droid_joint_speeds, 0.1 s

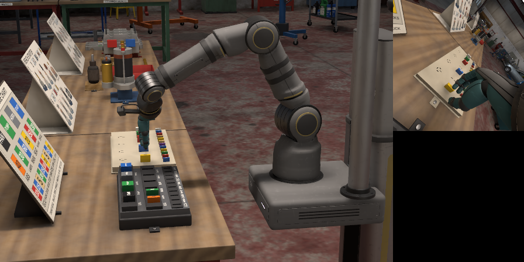R joints -11 19 -10 102 -38 66 109, 473 -89 69, 0 -1 -100, 1 -100 1, 18, tips 12 24 104, 20 54 106, 5 55 105. Torso joints 443. Base. Camera 534 1672 628, -11 -95 -29, -99 12 -1

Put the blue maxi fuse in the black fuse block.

[0.44, 0.10, -0.20, -0.11, 0.06, -0.41, -0.51, 0.77, 0.000, 0.000, 0.000, 0.000, 0.000, 0.000, 0.000, 0.000, 0.000, 0.000, 0.000, 0.000, 0.00]
